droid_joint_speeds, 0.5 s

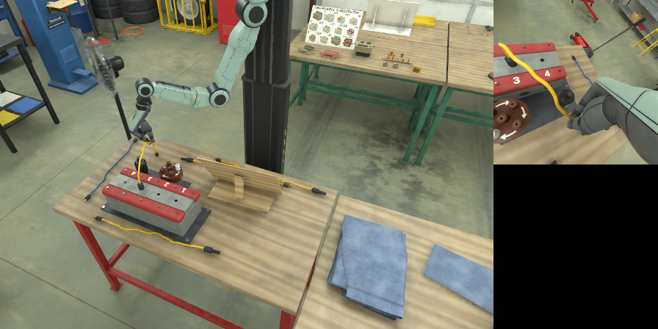R joints 46 20 94 3 -99 10, 482 -362 196, -14 36 -92, 57 -74 -37, 0, tips 20 46 150, 22 62 150, 8 54 76, -13 52 68. Torso joints 825. Base. Camera 1439 591 1186, -67 -31 -67, -41 91 -2

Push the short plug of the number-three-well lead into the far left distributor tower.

[-0.16, -0.16, 0.02, -0.05, 0.15, 0.14, 1.00, 0.000, 0.000, 0.000, 0.000, 0.000, 0.000, 0.000, 0.000, 0.000, 0.000, 0.000, 0.000, 0.000, 0.000, 0.000, 0.000]
